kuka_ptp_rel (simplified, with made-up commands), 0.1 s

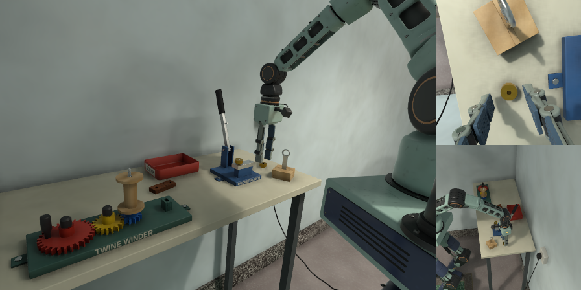R joints 16 43 35 100 -31 47 0, 531 87 46, 0 1 -100, -55 83 1, 45. Torso joints 319. Camera -257 454 316, 93 -23 -27, -23 -97 5

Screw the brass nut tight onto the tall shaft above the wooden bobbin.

PTP_REL {A1 -0.21, A2 0.48, A3 -0.46, A4 0.34, A5 -0.36, A6 -0.82, A7 0.25}
